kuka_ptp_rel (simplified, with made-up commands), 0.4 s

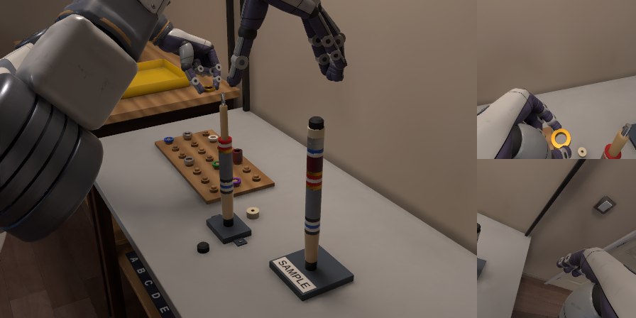R joints 127 39 -83 86 -90 97 -133, 556 -188 1226, 0 0 -100, 100 0 0, 96, tips 15 -12 123, 21 106 124, 4 106 125, -13 107 122, -28 104 102. L joints 87 78 -62 119 77 -73 77, 526 304 1052, 20 -46 -86, -91 -41 0, 12, tips 15 -28 124, 15 -65 125, 7 -45 62, -11 -42 56, -22 -42 50. Torso joints 583. Base. Camera 386 -806 1424, 16 88 -44, 98 -19 -3

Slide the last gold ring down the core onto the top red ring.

R: PTP_REL {A1 0.17, A2 -0.23, A3 0.05, A4 -0.33, A5 0.06, A6 0.17, A7 -0.11}
L: PTP_REL {A1 7.72, A2 -13.21, A3 -2.54, A4 -0.78, A5 -4.13, A6 -9.90, A7 11.96}
L: GRIP(0.0)
SET_torso({t1 -1.9})
